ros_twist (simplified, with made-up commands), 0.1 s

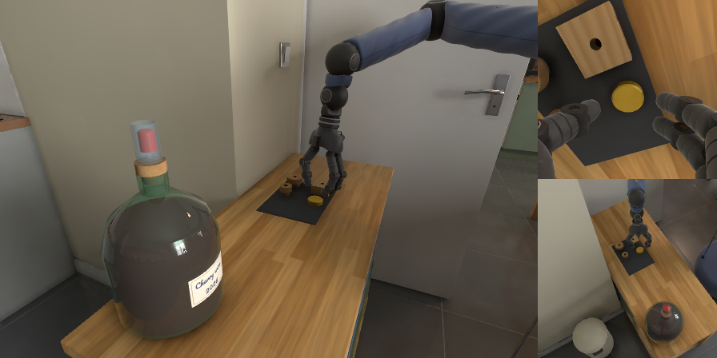R 666 -378 784, 10 13 -99, -79 62 0, 61, tips 0 -42 177, 15 42 178, -15 41 178. Base. Camera 624 461 1171, 21 -89 -41, -97 -23 0

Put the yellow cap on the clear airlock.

twist: {linear: {x: 0.006, y: 0.007, z: -0.081}, angular: {x: -0.31, y: 0.21, z: 0.01}}
gripper: {position: 0.061}
thumb: {thumb_x: 0.000, thumb_y: 0.000, thumb_z: 0.000}
index: {index_x: 0.000, index_y: 0.000, index_z: 0.000}
middle: {middle_x: 0.000, middle_y: 0.000, middle_z: 0.000}
cmd_vel: {linear: {x: 0.000, y: 0.000}, angular: {z: 0.00}}
